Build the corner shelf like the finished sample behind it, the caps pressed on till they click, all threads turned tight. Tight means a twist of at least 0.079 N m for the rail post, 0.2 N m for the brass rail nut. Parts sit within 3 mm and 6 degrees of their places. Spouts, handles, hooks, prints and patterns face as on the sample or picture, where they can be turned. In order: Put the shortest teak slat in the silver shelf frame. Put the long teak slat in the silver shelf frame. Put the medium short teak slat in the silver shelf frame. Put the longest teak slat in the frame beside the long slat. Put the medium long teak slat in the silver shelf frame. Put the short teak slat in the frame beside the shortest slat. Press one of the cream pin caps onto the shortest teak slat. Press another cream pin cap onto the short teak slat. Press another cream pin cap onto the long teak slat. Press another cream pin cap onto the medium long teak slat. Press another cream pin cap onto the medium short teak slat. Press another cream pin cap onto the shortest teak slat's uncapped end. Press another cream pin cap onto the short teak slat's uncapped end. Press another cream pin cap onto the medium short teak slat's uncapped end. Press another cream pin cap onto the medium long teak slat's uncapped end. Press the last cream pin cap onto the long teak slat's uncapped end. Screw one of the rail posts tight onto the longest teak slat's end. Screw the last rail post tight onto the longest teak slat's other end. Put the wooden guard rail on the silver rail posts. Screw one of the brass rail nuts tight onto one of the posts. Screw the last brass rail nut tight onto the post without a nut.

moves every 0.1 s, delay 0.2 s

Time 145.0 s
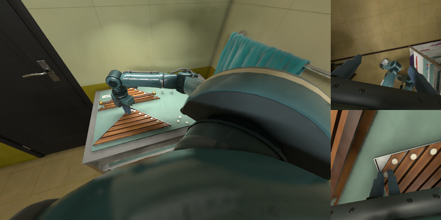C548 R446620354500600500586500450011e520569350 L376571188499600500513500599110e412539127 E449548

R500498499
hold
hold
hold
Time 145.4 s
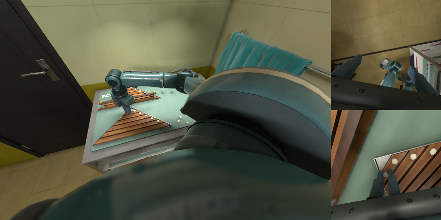C548 R448619354501600500586499449011e522567350 L376569190499600499514501599110e412537128 E449548

R500499499500500500510
R500500499
hold
hold
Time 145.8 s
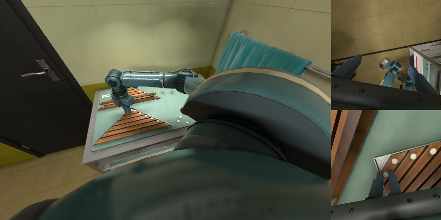C548 R448619354501600500586500449021e522567350 L376569190499600499514501599110e412537128 E449548

hold
R500492500
R503485501
R521485503
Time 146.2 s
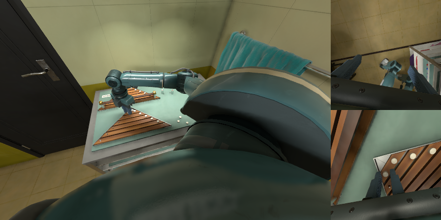C548 R448618354501600500586499449021e522567350 L376569190499600499514501599110e412537128 E449548

R540491503
R550496504
R552499504499500500500
R552500505
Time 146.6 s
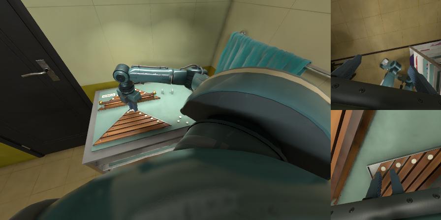C548 R463613355500600500586500449021e537563352 L376569190499600499514501599110e412537128 E449548

R553500505
R553500504
R553500504
R553500505
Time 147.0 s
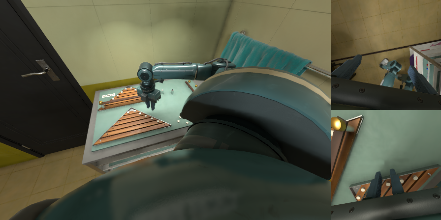C548 R487613356500600500586500449021e561554349 L376569190499600499514501599110e412537128 E449548

R553500505
R554500504
R553500504e530459475
R553500505e526463473
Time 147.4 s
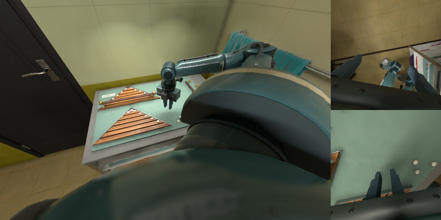C548 R510613358500600499586500448021e579536340 L376569190499600499514501599110e412537128 E449548

R553500505
R553500505
R553500505
R549500504
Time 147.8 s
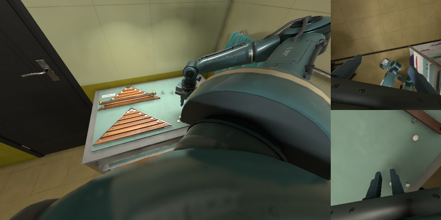C548 R534613359499600499585500448021e589520327 L376569190499600499514501599110e412537128 E449548

R543501503
R530503503
R517504502
R507503501
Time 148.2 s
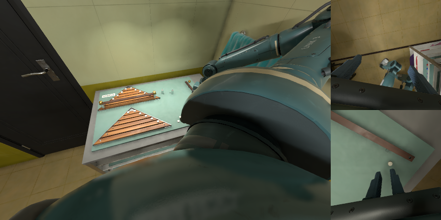C548 R552614361499600500585501448021e592512319 L376569190499600499514501599110e412537128 E449548

R502501500
hold
hold
R499506500
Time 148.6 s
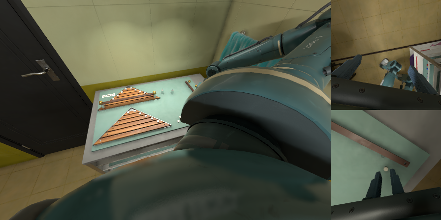C548 R554614361499600500585501447021e593512319 L376569190499600499514501599110e412537128 E449548

R499511499
R500515500
R500516500
R500513500
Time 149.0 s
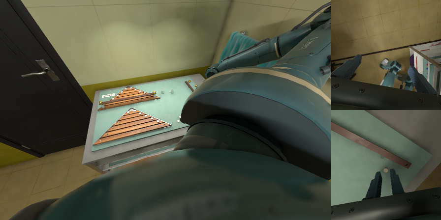C548 R554619361499600499585500447021e592514321 L376569190499600499514501599110e412537128 E449548

R500508500
R500503500
hold
hold
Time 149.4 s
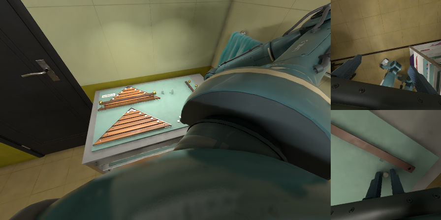C548 R554623361499600500585500447021e591515323 L376569190499600499514501599110e412537128 E449548

R500500500500500500479
hold
hold
hold
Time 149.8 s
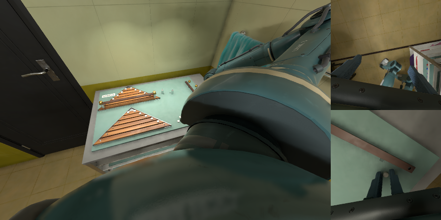C548 R554623361499600500585500447012e591515323 L376569190499600499514501599110e412537128 E449548

hold
hold
R500492500e504499494
R497484500
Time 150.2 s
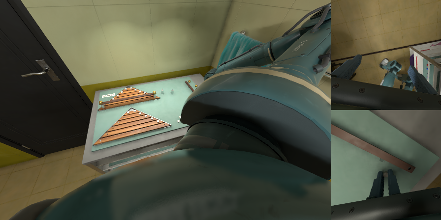C548 R554623361499600500585500447011e591515323 L376569190499600499514501599110e412537128 E449548

R485478498
R471476495
R459485493
R452495492
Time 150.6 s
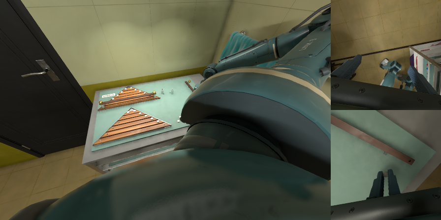C548 R547614360500600500585500448011e592514321 L376569190499600499514501599110e412537128 E449548

R449500492
R448500492
R448500492
R448501492
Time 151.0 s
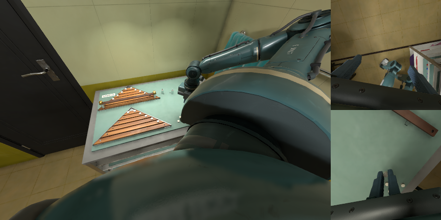C548 R525612357500600499585499448011e587524331 L376569190499600499514501599110e412537128 E449548

R448501492
R449500492
R449500492
R448500492
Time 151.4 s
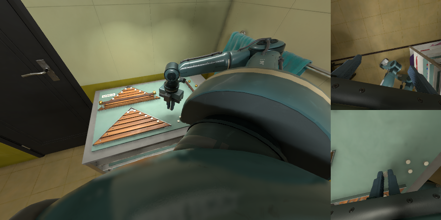C548 R502612353501600499586499448011e574543343 L376569190499600499514501599110e412537128 E449548

R448500492
R448500492
R448500492e449521509
R449500492e449517505
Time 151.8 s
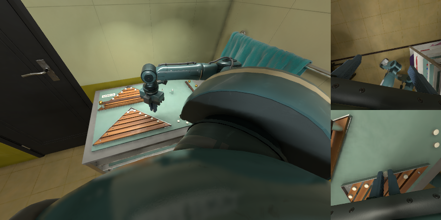C548 R479612350501600499586499449011e553559350 L376569190499600499514501599110e412537128 E449548

R449500491e449516501
R449501491
R453502493
R459503494
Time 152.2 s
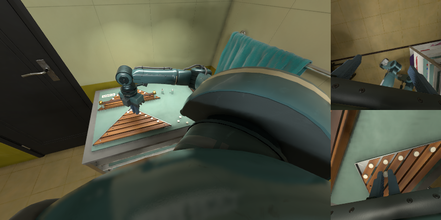C548 R456612347501600499586499449011e530566351 L376569190499600499514501599110e412538128 E449548

R474506496
R487508498
R495506499
hold
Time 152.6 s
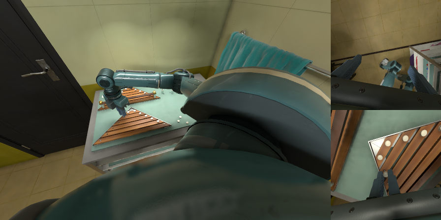C548 R444614346501600500586499449011e517568349 L376569190499600499514501599110e412537128 E449548

hold
hold
R501504501
R501507501
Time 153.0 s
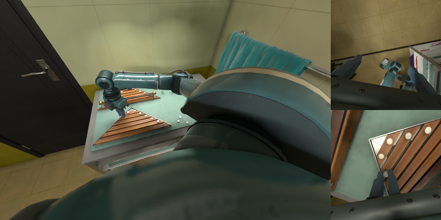C548 R443615346501600500586499449011e517568349 L376569190499600499514501599110e412537128 E449548

R500508500
R500508500
R500511500
R500515500
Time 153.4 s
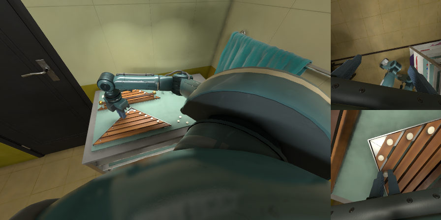C548 R443618346501600500586499449011e517569349 L376569190499600499514501599110e412537128 E449548

R500518500
R500522500
R501523500
hold
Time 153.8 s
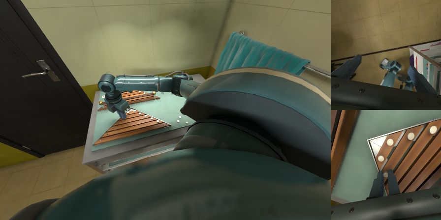C548 R442620345500600500586500450011e516571348 L376571188499600500513500599110e412539127 E449548

hold
R500510500
R500500500
R500498500
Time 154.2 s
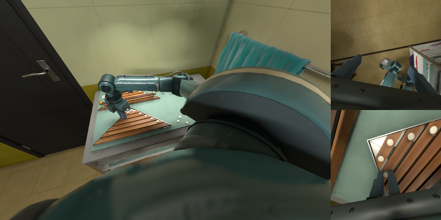C548 R443619345501600500587500451011e516570349 L379570188499600500512501599110e415538127 E449548

R500497500500500501500
hold
hold
R500499500500500500510
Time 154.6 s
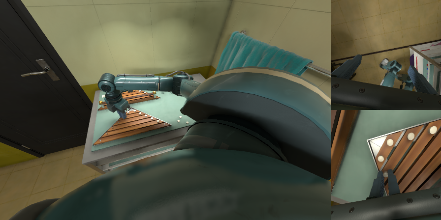C548 R443619346500600499586499449011e518569348 L376569190499600499514501599110e412537128 E449548

hold
R500500500
hold
hold
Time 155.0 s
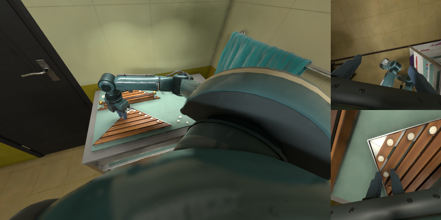C548 R443618346500600499586500449021e518570349 L376569190499600499514501599110e412537128 E449548

hold
R501492500
R505484499500500500507
R523485498
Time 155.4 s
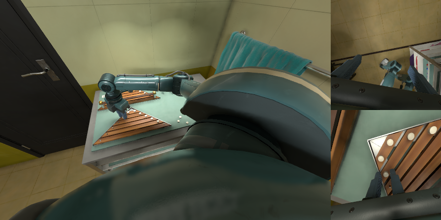C548 R444617346500600499586499449021e518569349 L376569190499600499514501599110e412537128 E449548

R542491497
R552497496
R555499495
R556500495
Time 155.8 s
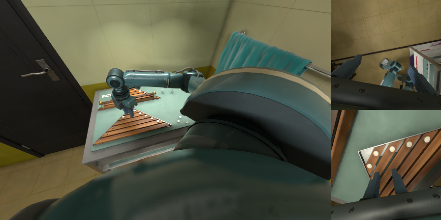C548 R459613344500600500586500449028e533566351 L376569190499600499514501599110e412537128 E449548

R556500495
R556501495
R555501495
R555500496
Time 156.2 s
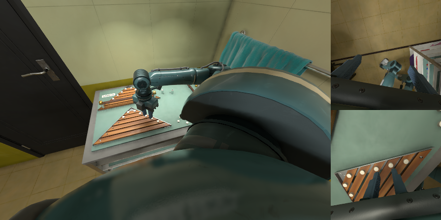C548 R484613341500600500586500449028e559557349 L376569190499600499514501599110e412537128 E449548

R555500496
R555500496
R555500495e536443469
R552500496e527450467
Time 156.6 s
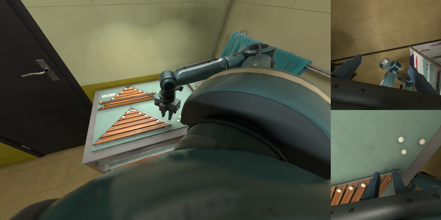C548 R509613339500600499586500448028e580535339 L376569190499600499514501599110e412537128 E449548

R546500497
R532503498
R519504499
R508503500
